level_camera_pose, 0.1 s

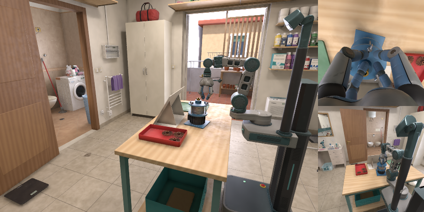R 360 346 1345, 0 100 0, -90 0 -43, 23, tips 0 -21 158, 21 0 158, 0 21 157, -21 0 158. Base. Camera 585, 0 29 96, 100 1 0
R590586586500600500410500457023t500500500i500500500m500500500r500500500 B500500500

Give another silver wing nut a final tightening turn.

R592590587500600500401500488023
